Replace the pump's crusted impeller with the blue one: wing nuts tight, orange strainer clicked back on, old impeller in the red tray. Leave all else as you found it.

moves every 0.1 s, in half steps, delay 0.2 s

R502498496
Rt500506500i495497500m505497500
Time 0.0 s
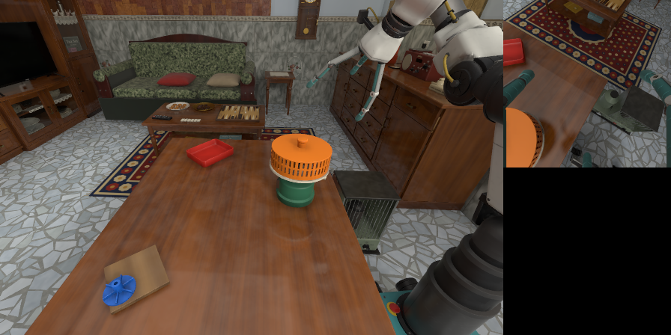C534 R567548419482580557598519505175t500404700i583548700m417548700e617469455

Rt500512500i490494500m510494500e510500503
R503498499t500512500i490494500m510494500
Rt500511500i491495500m509495500
Rt500511500i490495500m510495500
Rt500511500i491495500m509495500
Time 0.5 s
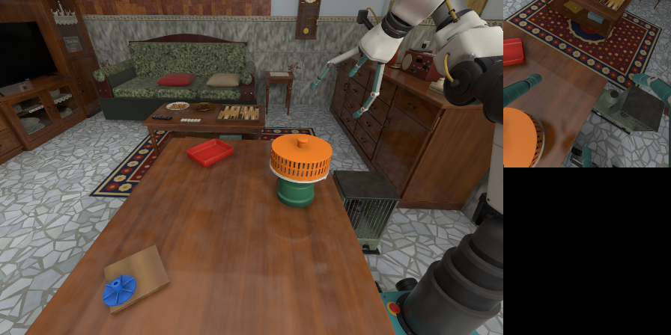C534 R567548419482580557598518505157t500415700i573542700m427542700e618468454

Rt500511500i491495500m509495500
Rt500511500i491494500m509494500
Rt500511500i491494500m509494500
Rt500511500i490494500m510494500
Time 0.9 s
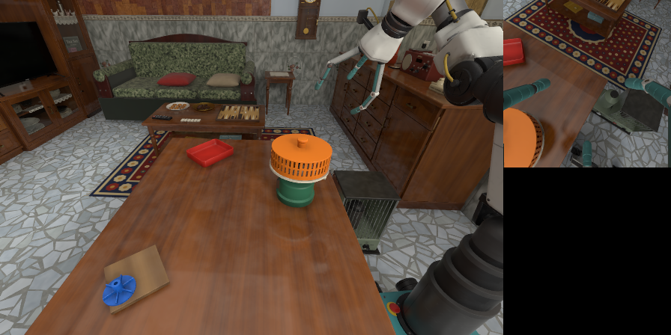C534 R567548419482580557598518505130t500430700i562536700m438536700e618468454

Rt500511500i490495500m510495500
Rt500511500i490495500m510495500
Rt500512500i490494500m510494500
Rt500512500i490494500m510494500
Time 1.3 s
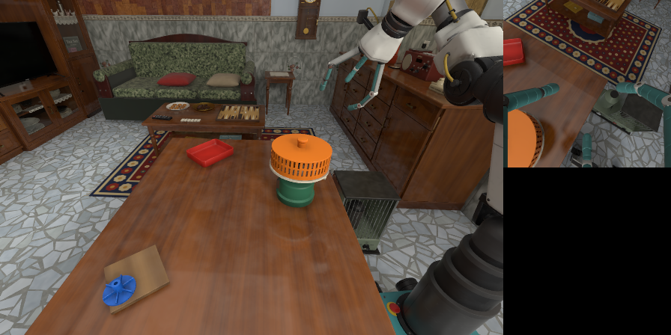C534 R567548419482580557598518505100t500445700i550528700m450529700e618468454

Rt500512500i490494500m510494500
Rt500512500i489494500m511494500
Rt500505500i490494500m510494500
Rt500504500i495497500m505497500
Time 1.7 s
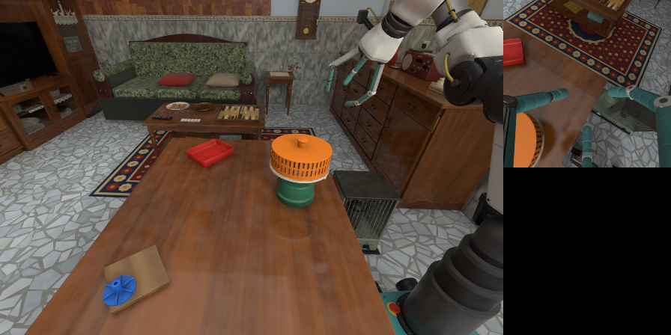C534 R567548419482580557598518505067t500462700i535520700m465520700e618468454

Rt500506499i494497499m506497499
Rt500516496i484491495m516491495
Rt500499500i499500500m501500500
Rt500494501i505503501m495503501
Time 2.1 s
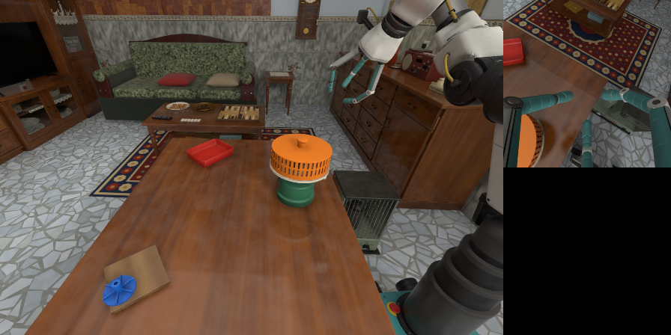C534 R567548419482580557598518505047t500471699i526515699m474515699e618468454

hold
hold
hold
hold
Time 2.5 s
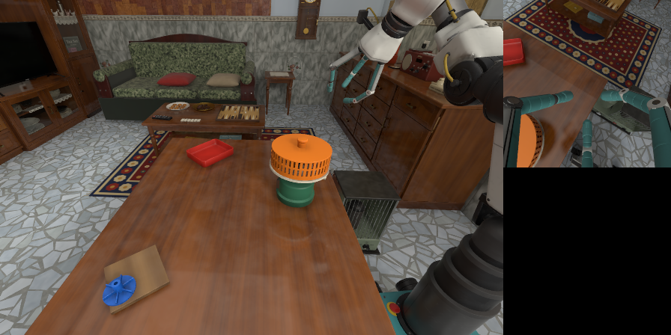C534 R567548419482580557598518505050t500468699i527516699m473516699e618468454

hold
hold
R504496495
hold
R504496495
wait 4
R503496499e509506509
R505496504499502502500e514508511
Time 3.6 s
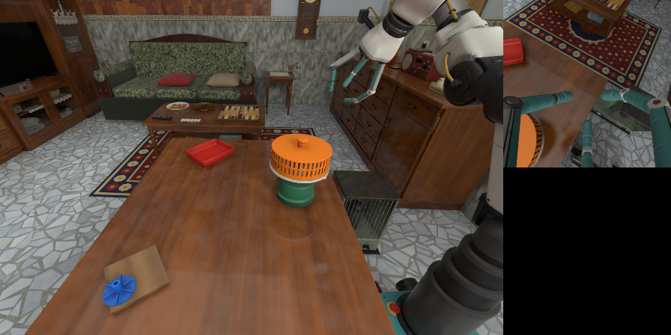C534 R568548419482580557598518505050t500468699i527516699m473516699e618468454

R505494507497502501500e519512516
R506496510496502500500e521518521
R506496512496502500500e524522523
R507496512495502502500e528524525
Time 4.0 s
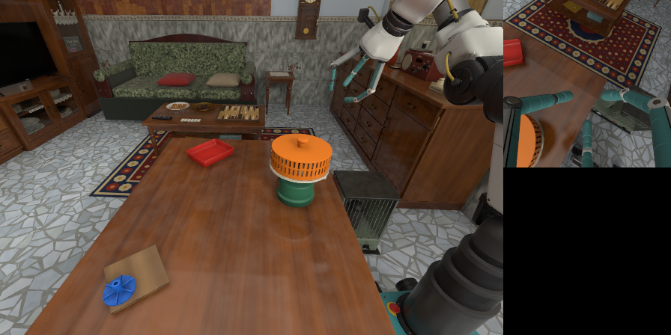C534 R568548420482580557598519504050t500468699i527516699m473516699e620468455

R508496515495502502500e533528527
R512496517493502501500e536530531
R511498519491502500500e538536532
R511498519491502500500e538538532
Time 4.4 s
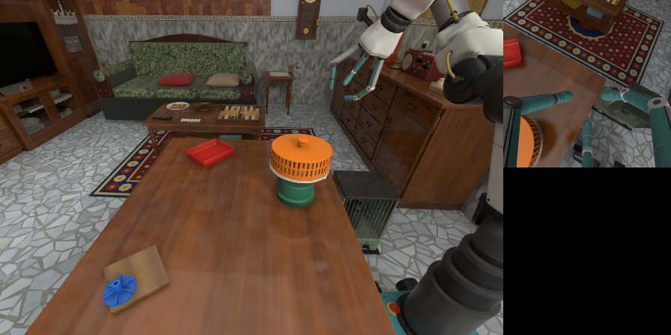C534 R569548422482582554598519502050t500468699i527516699m473516699e625471458

R509500518490502502500e539544534
R509502518488500501500e541550535
R510504516487498500500e540556537
R509506513487496500500e537560538
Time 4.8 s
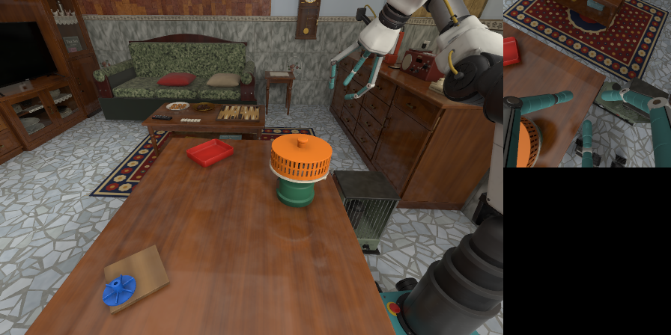C534 R571548426483585549598520500050t500468699i527516699m473516699e632476463

R508508511486496502500e534564536
R505512509484494501500e531570537
R504512506484492501500e527574535
R502514501484488501500e521578535
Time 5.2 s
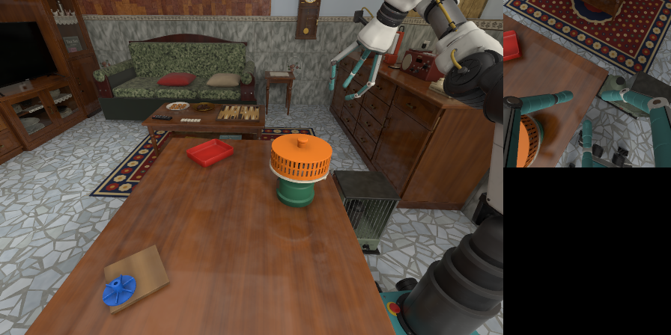C534 R572550428481590540598520500050t500468699i527516699m473516699e638485468

R498516495484486501500e513580533
R494516488484484501500
R492516485484482501500
R487514480484478501500e492582525
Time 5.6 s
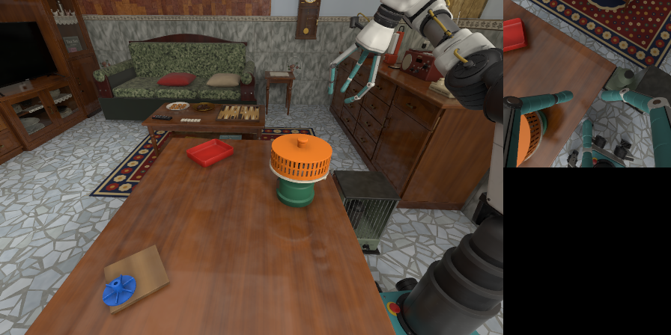C534 R571553428478593529598521505050t500468699i527516699m473516699e642497474

R485512475484476501500e485580522
R482510469486472502500e477578520
R477508465488470503500e473566514
R475504459491468505500e468558511
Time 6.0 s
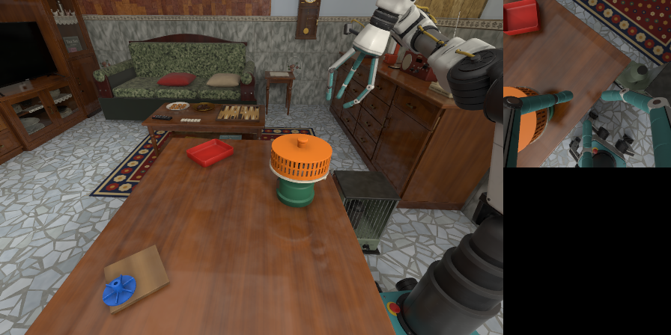C534 R569557424475595516596523516050t500468699i527516699m473516699e640511479

R476502457493466505500e467546504
R476498453495466506500e465538503
R475494450496464505500e462528501
R475490450499462506500e458520500
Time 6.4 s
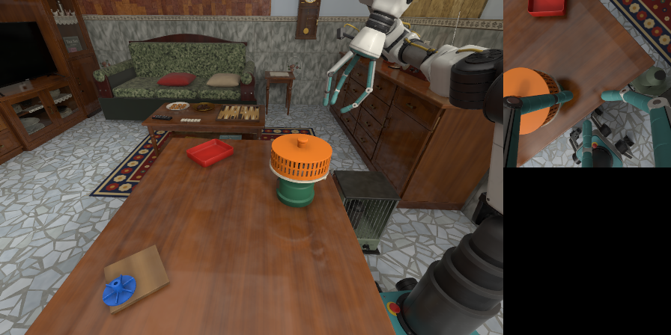C534 R564558417470595505590527533050t500468699i527516699m473516699e632523481

R473488449502462505500
R476486448505462507500
R478482449507462508500
R481480451509462509500
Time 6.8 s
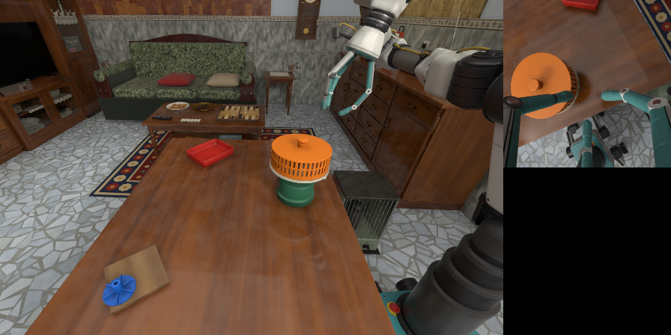C534 R560557409467594498581529551050t500468699i527516699m473516699e621528480

R482478454512464508500
R484476455514466509500
R485474457516466508500
R487474463518468509500e469462487
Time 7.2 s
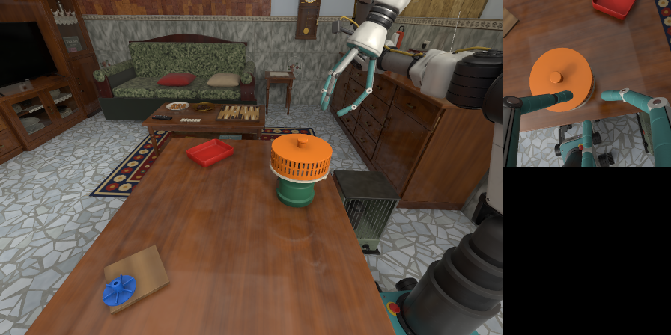C534 R555554400463593495564529571050t500468699i527516699m473516699e607529477

R490474466519470507500
R492472471521472508500
R493472472521474508500
R491474478521478508500
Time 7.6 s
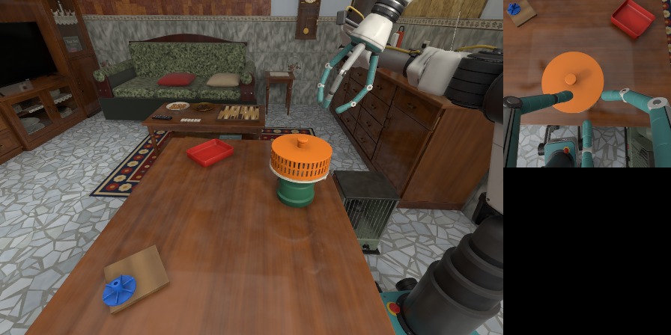C534 R552549394460591497547523585050t500468699i527516699m473516699e596525473

R493474481522480509500e547400505
R496474485522482509500e577374511
R499476488522482509500e580382510
R497482492523482507500e559412502
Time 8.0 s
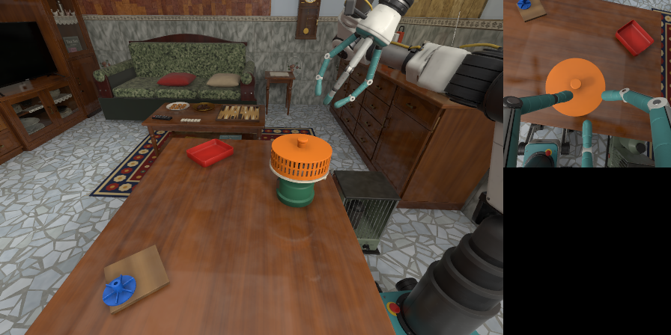C534 R550545391456590502536515592050t500468699i527516699m473516699e588519468

R493468497523484507500e545422495
R499468497522488506500e527442491
R501476498518492504500e514464494
R498480499515492505500e514472494
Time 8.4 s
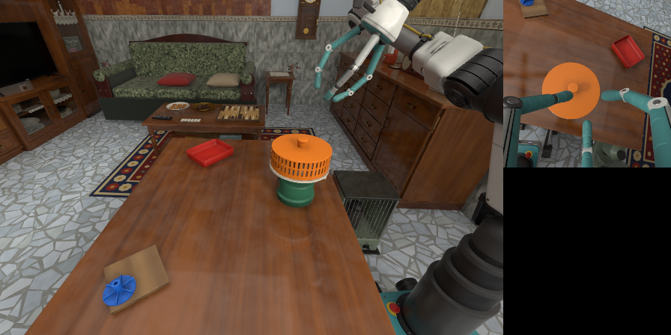C534 R549541390451587510525502597050t500468699i527516699m473516699e596501467

R500482500515494505500e512476494
R502482501513494504500e512480497
R502486501512496503500e511484496
R500488500508496502500e512490499
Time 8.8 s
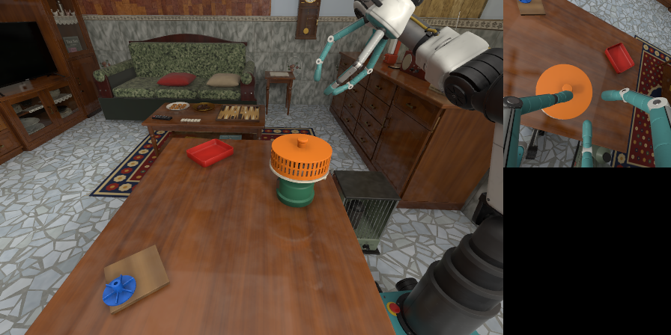C534 R548538391448584516521494598050t500468699i527516699m473516699e598493465

R502490501508498502500e511492501
R503492499
R503494499
hold
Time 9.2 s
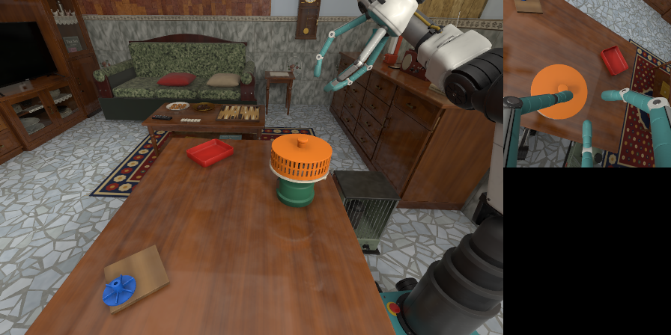C534 R548536392447582520519488598050t500468699i527516699m473516699e599490463

hold
hold
hold
B501504498
B505514491
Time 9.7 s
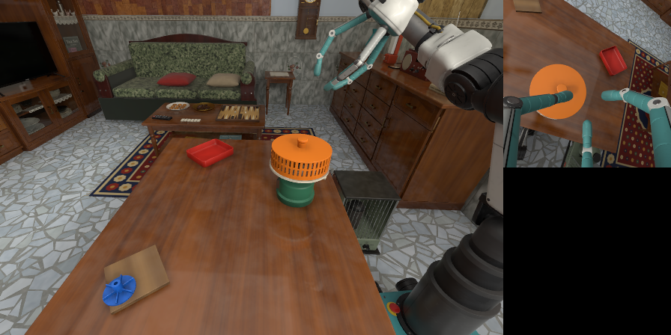C534 R548535392447582520519488597050t500468699i527516699m473516699e600489463

B511529482
B516542474
B519550470
B520551469
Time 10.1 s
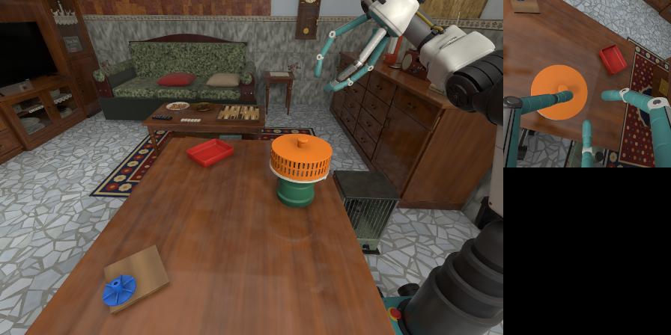C534 R548536390448582522522489597050t500468699i527516699m473516699e601488458

B518545471
B513534477
B508519487
hold
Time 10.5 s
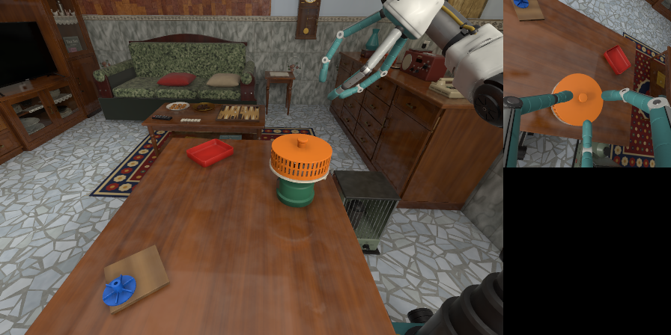C534 R546535373450582528531487594050t500468699i527516699m473516699e605487439

hold
hold
hold
hold
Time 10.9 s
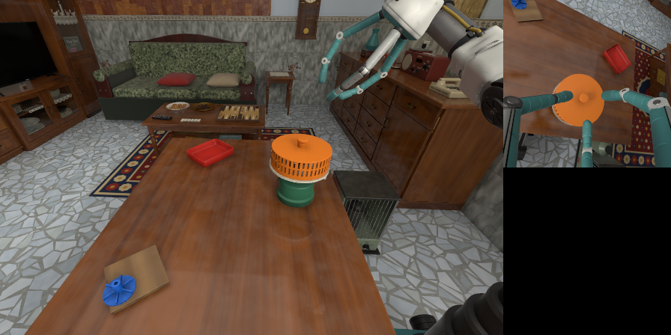C534 R545535374450582528532488594050t500468699i527516699m473516699e608490438

R501494485
hold
hold
hold
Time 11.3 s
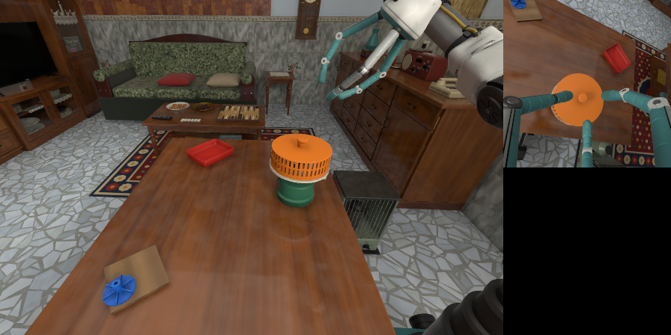C534 R545535374450582528532488594050t500468699i527516699m473516699e607489437

hold
hold
hold
R492518507496500494500
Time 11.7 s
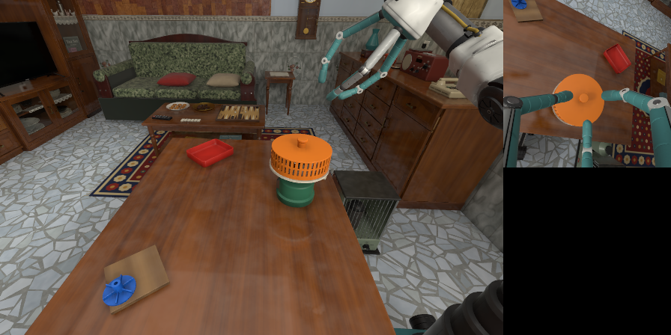C534 R545535374450582528532488594050t500468699i527516699m473516699e607489437

R482536518490500484500
R472554531484500470500
R466558534477500460500
R466562534475500455500
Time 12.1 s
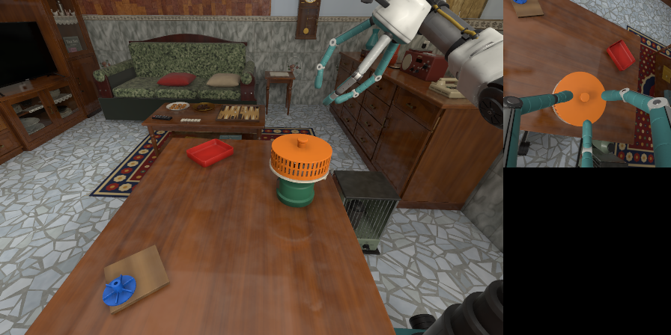C534 R544540375455586525531489594050t500468699i527516699m473516699e606492438

R466564533474500452500
R466566533473500454500e487540509
R470566530476500457500
R478560523482500469500
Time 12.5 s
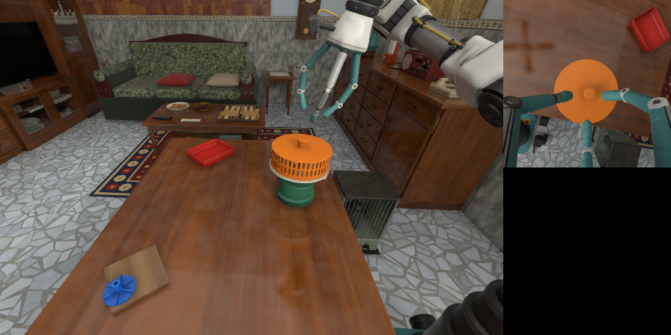C534 R540550380478597513529494595050t500468699i527516699m473516699e604502442

R487550514491500482500
R496530505496500494500
hold
hold
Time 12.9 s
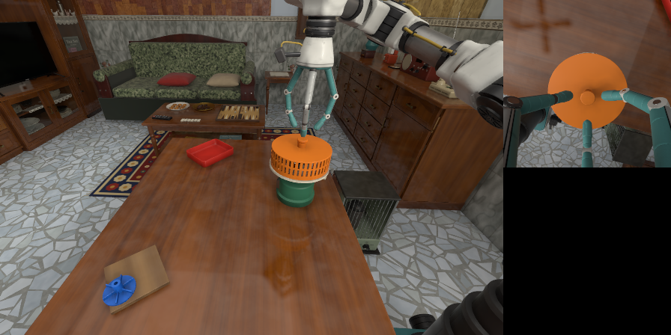C534 R536562384500600500529500596050t500468699i527516699m473516699e601506442

hold
hold
hold
R501516498t500504500i496498500m504498500
R499536497
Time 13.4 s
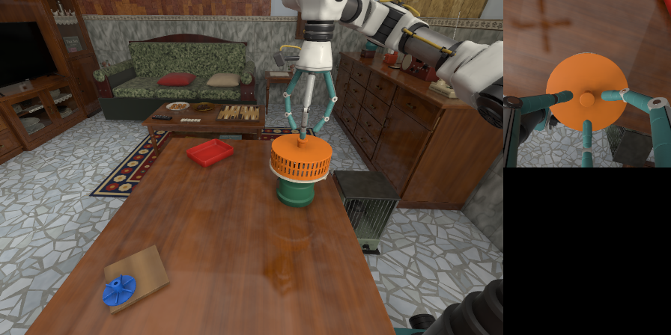C534 R536564385500600500529500596050t500468699i527516699m473516699e601507443

R499548497t500505500i496498500m504498500
R501542498i498498500m502498500
R501526498t500510498i488492497m512492497
Rt500502500i497498500m503498500
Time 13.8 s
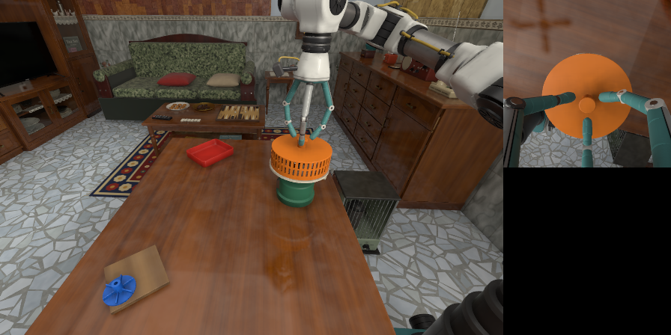C534 R536570385500600500529500596041t500473699i523514699m477514699e601509443

Rt500498501i502501501m498501501
Rt500499501i502501502m499501502
Rt500508501i494497501m506497501
Rt500501500i499499500m501499500
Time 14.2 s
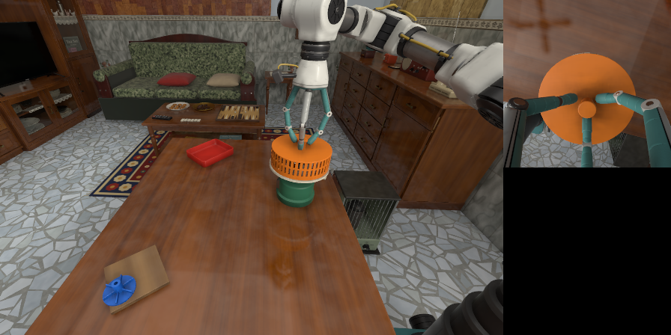C534 R536572385500600500529500596034t500476699i520511699m480511699e601510443

Rt500508498i490494497m510494497
Rt500517494i479488492m521488492
Rt500526490i469483486m531482486
Rt500519493i475486489m527485488
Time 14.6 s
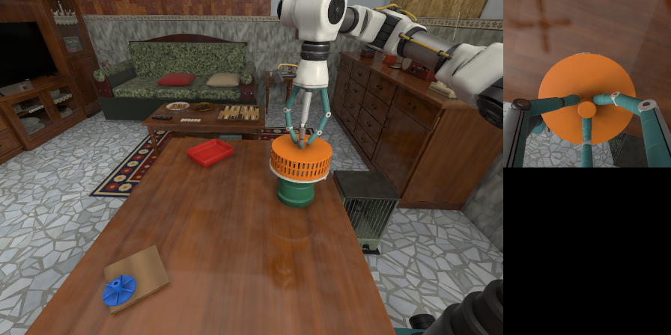C534 R536572385500600500529500596019t500484698i514507698m485508699e601510443

Ri475487489
Rm527484488
Ri474486488
Rt500519493i473486488m528484487
Rm528483487
Rt500520493i472486487m529483486
Ri471486487
R504492497t500521492m530482485
R504464497
R504436497
R502438496
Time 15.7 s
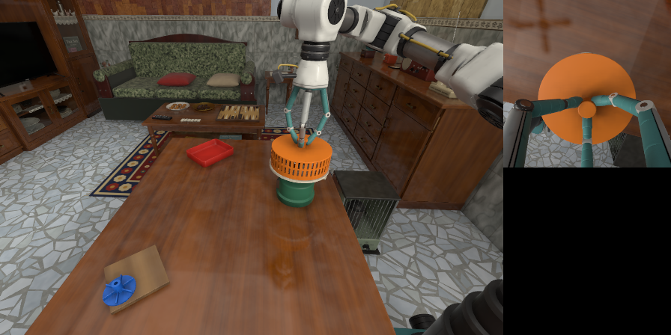C534 R536572385500600500529500596016t500486698i512506698m487508699e601510443

R502466496
hold
hold
hold
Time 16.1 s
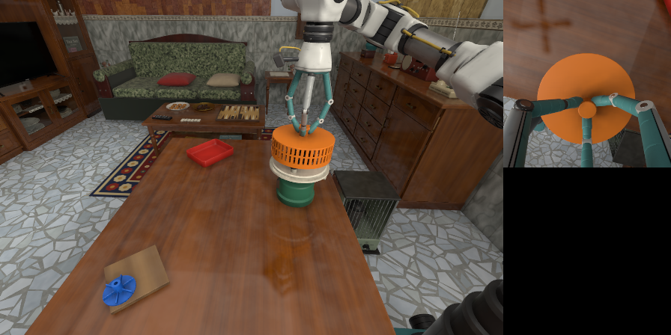C534 R536564385500600500529500596016t500487697i512507698m486508699e601508443

R502482496e504494500
R498468495e500486496
R477456484500498500500t500520493i470485486m531483485e481470484
R450456474
R420464459501494498500
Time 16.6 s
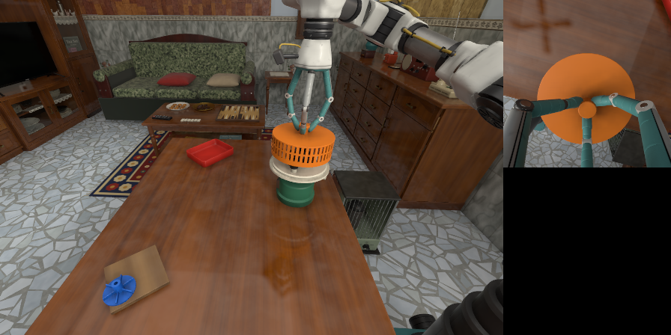C534 R535563385500600500529500596016t500487697i512507698m486508699e601507442

R400478449503492499500
R389488444502490501500
R387498443502488501500
R391510445502486501500e413484431
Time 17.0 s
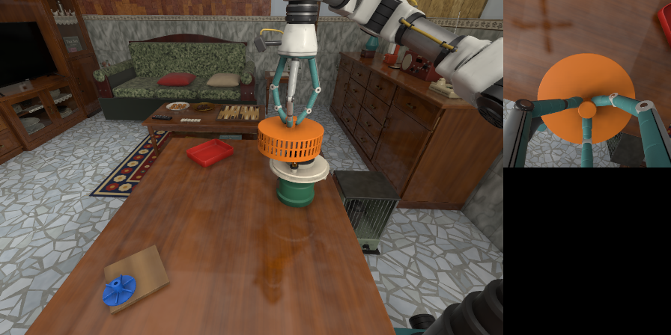C534 R526556380501600500527500596016t500487697i512507698m487508699e589499435

R395528447502486501500e416494430
R407554453501486503500
R423578461501486503500
R445600471502486501500
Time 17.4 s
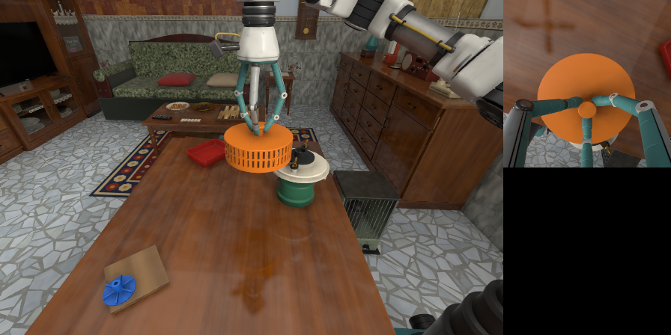C534 R503558370501600502518498598016t500487697i512507698m487508699e573495422

R463612480502488501500
R478620485502488501500e472548493
R486620491501490503500
R495614493501492503500
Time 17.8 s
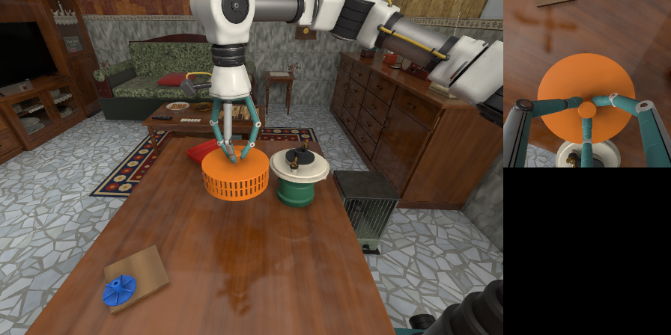C534 R491574364502600503510497599016t500487697i512507698m487508699e563501415

R500602496
R502576496
R503548499t500519493i469486486m532483485
R503522499
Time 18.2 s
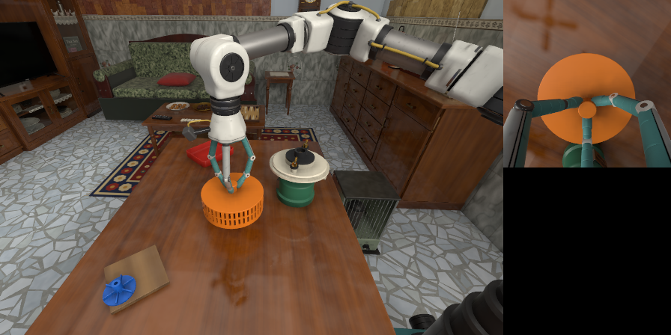C534 R489596363501600503505497600016t500487697i512507698m487508699e559510414

R503506499500498500500t500515495i477489490m524487490
Rt500505498i492496497m509496497
R502498496t500499500i501500500m499500500
Rt500499500i501500500m499501500
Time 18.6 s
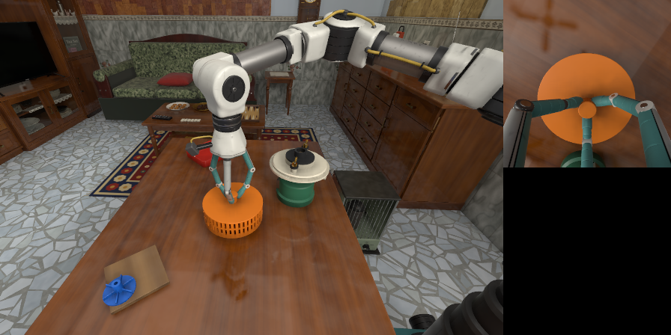C534 R489602363501600503505497600016t500487697i512507698m486508699e558513415

Rt500498500i501501500m499501500
Rt500498500i502501500m499501500
Rt500494500i506503500m495503500
Rt500492501i508504500m494504500
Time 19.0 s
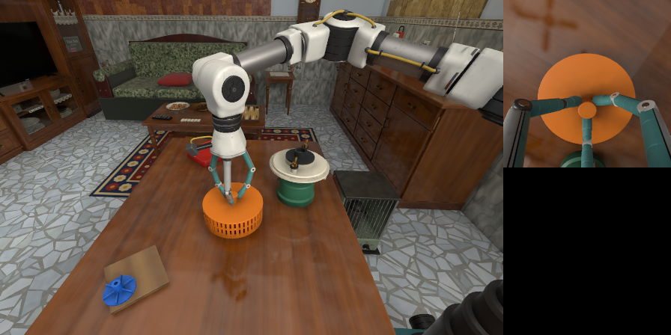C534 R489602363501600503504497600021t500484698i514508699m484509699e558513415

Rt500493501i507504501m495503500
Rt500495501m497501500
hold
Rm499500500
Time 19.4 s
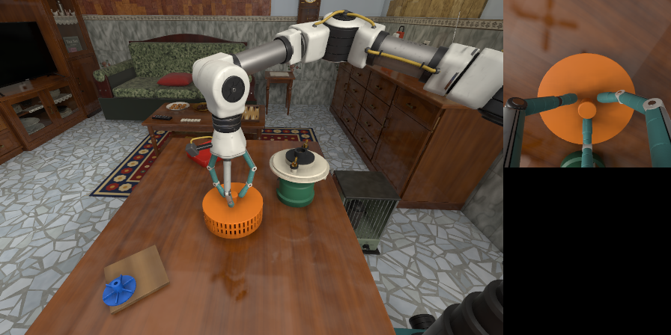C534 R489602363501600503504497600036t500476698i521512699m478513699e558513415

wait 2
R501472498
R504444500t500501501i498499500m502499500
R517418506t500503500i495497499m505498499e521466512
R536408513t500511497i485492495m515492495e533462523
R556408523t500501500i501500500m500500501e549462537
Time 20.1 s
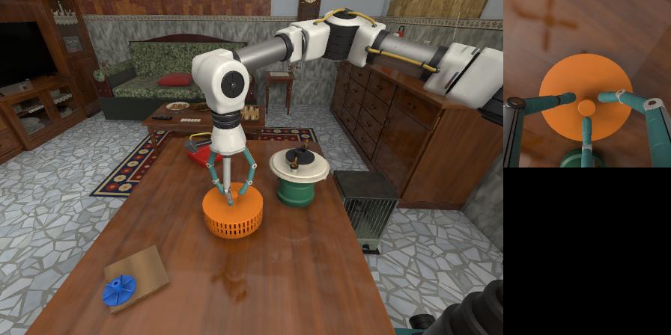C534 R489599363501600503504497600039t500474699i522513699m477513699e559511415

R570410529497500501500t500497501i505503502e562470550
R581416535m492504503
R586420537
R591428537498500499500
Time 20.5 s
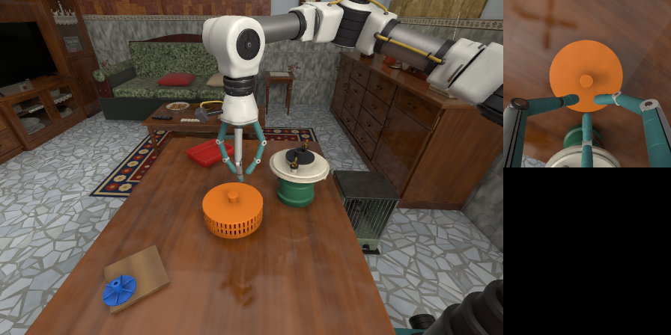C534 R496585366500600503504497600026t500479698i516509698m484510698e567504421

R593436538496502498500
R596448540
R592464540
R570490529
